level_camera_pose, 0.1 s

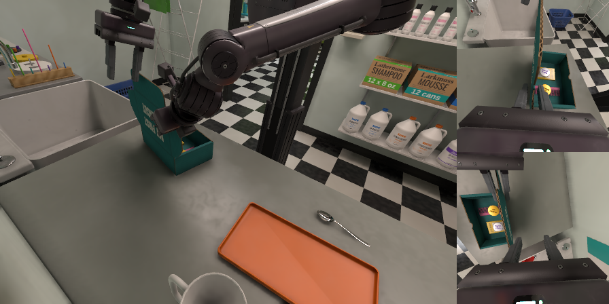R -235 198 521, -20 97 -17, -72 -26 -64, 45. L -130 312 478, -45 71 54, 75 -3 66, 20. Base. Camera 475, 6 62 78, 100 -9 0
R441549380480597483428474436045 L467578370455571554575497566020 B500500500

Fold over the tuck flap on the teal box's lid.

R441551380482597484427476436045 L465582372454571554574498567020
